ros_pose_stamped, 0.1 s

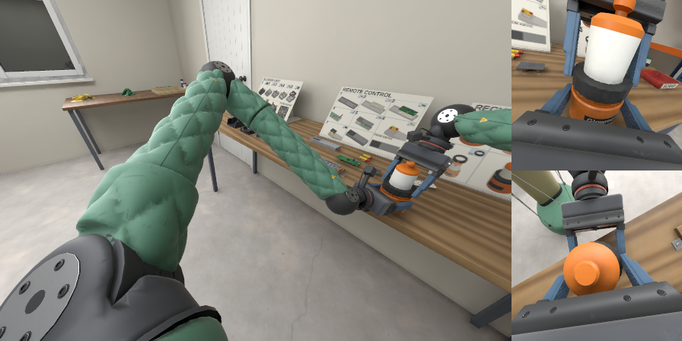R 756 32 84, -41 19 -89, 43 90 0, 83. L 751 35 42, 84 -52 -17, -52 -85 0, 83. Base. Camera 129 61 425, 62 57 -54, 67 -74 -1
right_pose: {position: {x: 0.7562, y: 0.0321, z: 0.0841}, orientation: {x: -0.214, y: -0.949, z: -0.050, w: 0.226}}
right_gripper: {position: 0.0829}
left_pose: {position: {x: 0.7508, y: 0.0351, z: 0.0422}, orientation: {x: 0.737, y: -0.207, z: 0.619, w: 0.176}}
left_gripper: {position: 0.0832}
base: {forward: 0.0000, left: 0.0000, turn_left: 0.000}

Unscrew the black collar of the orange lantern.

right_pose: {position: {x: 0.7561, y: 0.0338, z: 0.0865}, orientation: {x: 0.004, y: -0.972, z: -0.003, w: 0.233}}
right_gripper: {position: 0.0732}
left_pose: {position: {x: 0.7506, y: 0.0362, z: 0.0417}, orientation: {x: 0.735, y: -0.208, z: 0.620, w: 0.178}}
left_gripper: {position: 0.0734}
base: {forward: 0.0000, left: 0.0001, turn_left: 0.000}
